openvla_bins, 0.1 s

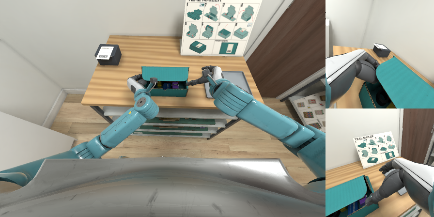R 147 -136 488, -52 -18 83, 71 -63 30, 93, tips 15 -7 124, 21 101 125, 4 101 125. L -99 -154 565, 28 -56 78, 95 27 -15, 0, tips 16 -38 125, 22 -52 126, 4 -53 124. Base. Head 0 62. Camera 526, 0 -47 -88

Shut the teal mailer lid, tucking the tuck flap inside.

128 123 124 121 128 115 248 128 128 128 128 128 128 128 128 128 128 128 128 128 128 128 0 128 128 128 128 128 128 128 128 128 128 128 128 128 128
